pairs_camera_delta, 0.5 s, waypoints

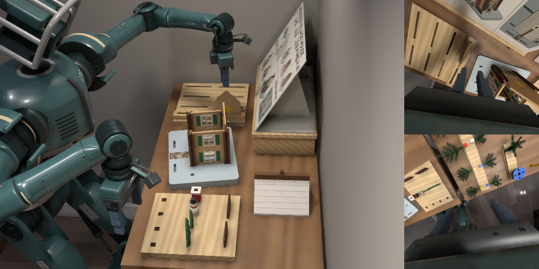R -161 174 1241, 6 80 60, -31 59 -75, 84. L 77 -182 1909, 6 79 60, 14 59 -79, 24. Base. Camera 1202, -6 -80 -60

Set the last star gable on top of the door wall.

R: position x=+0 y=-1 z=+0 | L: position x=+4 y=+9 z=+42 rotation rx=+0.8 ry=+11.6 rz=+8.8 | base forward=+1 left=+0 turn_left=+0.0
